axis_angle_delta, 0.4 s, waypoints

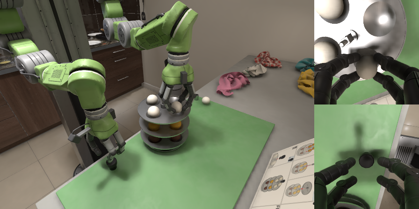R 481 -158 94, 0 0 -100, -98 -18 0, 35, tips 19 -25 147, 18 26 147, -18 25 147, -18 -25 147. L 576 70 194, 0 0 -100, 49 87 0, 19, tips 18 18 146, 18 -18 145, -18 -18 146, -18 19 146. Base. Camera 852 -306 503, -59 60 -55, 73 68 -3

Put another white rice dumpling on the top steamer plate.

right position: 0.0 0.0 0.0; gripper: 3.5; index: 0.0 0.1 0.0; middle: 0.0 0.0 0.0; ring: 0.0 0.0 0.0
left position: 0.0 0.1 -1.4; gripper: 1.7; thumb: 0.0 -0.1 0.0; index: 0.0 0.1 0.0; middle: 0.0 0.1 0.0; ring: 0.0 -0.1 0.0
base: 0.0 0.0 0.0
